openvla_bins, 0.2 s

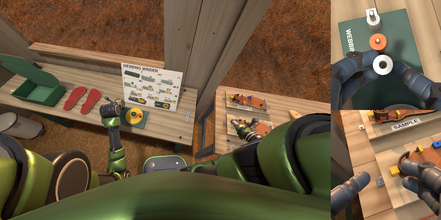R 458 76 688, 37 -30 88, 88 42 -22, 37, tips 0 -28 146, 12 26 147, -12 27 146. L -345 -5 790, -47 19 86, 50 -74 44, 13, tips 0 14 145, 12 -17 147, -12 -16 146. Base. Head -4 62. Camera 1584, 0 -47 -88

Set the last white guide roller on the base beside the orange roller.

128 128 128 128 128 128 76 128 128 128 128 128 128 128 128 128 128 130 132 128 128 128 0 128 128 128 128 128 128 128 128 128 128 128 128 128 128
